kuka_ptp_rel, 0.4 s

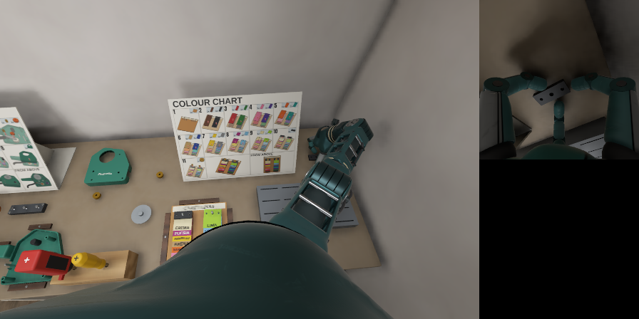R joints 29 52 33 38 -72 101, 612 -231 2, 1 -4 -100, -75 -66 2, 43, tips 0 -30 136, 26 15 136, -26 15 136. Torso joints 702. Base. Head 9 57. Camera 99 11 723, 53 8 -84, 15 -99 0

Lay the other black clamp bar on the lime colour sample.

PTP_REL {A1 0.17, A2 1.07, A3 -2.74, A4 0.67, A5 0.93, A6 -1.04}
GRIP(43.0)
